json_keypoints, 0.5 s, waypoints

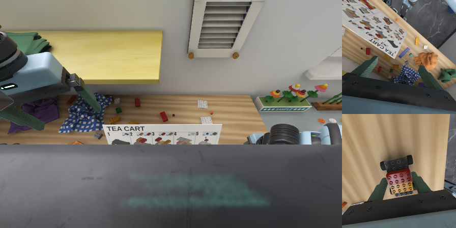R 254 -361 62, 0 1 -100, -100 -1 0, 66. L 258 233 403, 0 -1 -100, -40 92 -1, 110. Base. Head 0 57. Camera 120 0 620, 54 0 -84, 0 -100 0
{"right": {"points": [254.6, -361.8, 182.0, 297.4, -360.5, 61.9, 211.6, -361.1, 62.0]}, "left": {"points": [258.3, 233.5, 523.1, 232.6, 292.5, 402.7, 284.4, 173.3, 403.4]}, "base": [0.0, 0.0, 0.000], "head": [0.001, 0.994]}

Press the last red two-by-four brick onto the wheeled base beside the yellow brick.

{"right": {"points": [289.5, -348.0, 213.4, 325.8, -339.3, 91.6, 240.3, -334.9, 96.6]}, "left": {"points": [258.3, 233.6, 522.8, 232.5, 292.6, 402.5, 284.3, 173.4, 403.2]}, "head": [0.002, 0.992]}
